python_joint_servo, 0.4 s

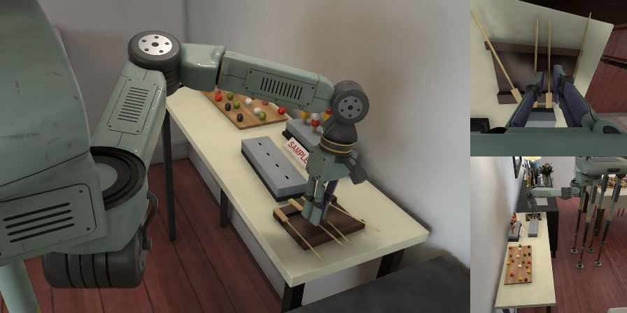R joints -64 110 96 104 65 86 49, 673 95 41, -15 -4 -99, -99 -7 15, 17. Torso joints 598. Base. Camera 182 -425 598, 41 74 -53, 88 -47 4
arm.servo_j([-1.121, 1.913, 1.669, 1.810, 1.137, 1.502, 0.863])
arm.gripper.move(0.017)
torso.move(0.598)
base.move(0.000, 0.000, 0.000)

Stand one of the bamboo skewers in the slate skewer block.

arm.servo_j([-1.111, 1.905, 1.696, 1.828, 1.167, 1.486, 0.845])
